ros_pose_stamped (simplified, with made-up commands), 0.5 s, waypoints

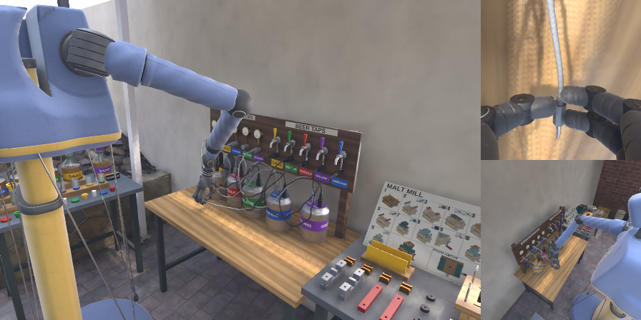R 651 11 64, -6 16 -99, -98 -22 2, 5, tips 0 -16 159, 15 8 161, -15 14 161. Base. Camera -212 -1355 845, 61 73 -31, 77 -64 2
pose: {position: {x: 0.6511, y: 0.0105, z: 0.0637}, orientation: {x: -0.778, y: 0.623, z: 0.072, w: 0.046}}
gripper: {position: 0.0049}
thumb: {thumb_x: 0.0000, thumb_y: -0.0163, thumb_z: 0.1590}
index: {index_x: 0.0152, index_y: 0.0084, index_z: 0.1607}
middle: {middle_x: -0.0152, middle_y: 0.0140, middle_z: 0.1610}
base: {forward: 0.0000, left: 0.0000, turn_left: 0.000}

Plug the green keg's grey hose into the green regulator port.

pose: {position: {x: 0.6075, y: -0.0046, z: 0.1646}, orientation: {x: -0.663, y: 0.744, z: 0.066, w: 0.059}}
gripper: {position: 0.0000}
thumb: {thumb_x: 0.0000, thumb_y: 0.0077, thumb_z: 0.1420}
index: {index_x: 0.0152, index_y: -0.0127, index_z: 0.1468}
middle: {middle_x: -0.0152, middle_y: -0.0071, middle_z: 0.1480}
base: {forward: 0.0002, left: 0.0001, turn_left: 0.000}
